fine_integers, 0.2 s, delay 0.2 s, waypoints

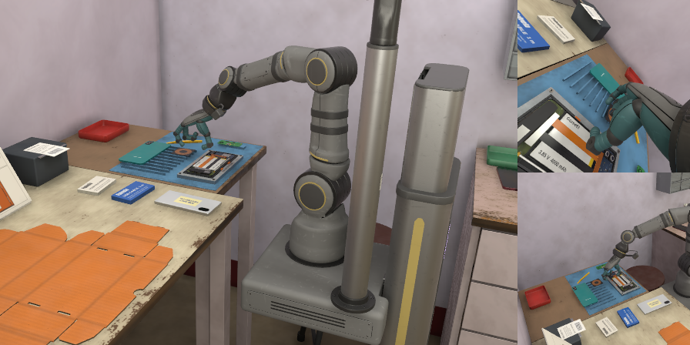R 444 -123 48, 1 1 -100, 100 2 1, 33, tips 13 9 92, 13 71 94, 5 37 62. Base. Camera -214 1134 581, 32 -86 -39, -93 -36 3
44395,-12296,4830,-21967,-22430,-167,3260,1300,880,9182,1271,7149,9424,516,3651,6241,0,0,0

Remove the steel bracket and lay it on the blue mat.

39226,-7568,2767,-22157,-22537,67,2719,1294,1229,9184,1273,6708,9249,517,3651,5853,10,-88,-1
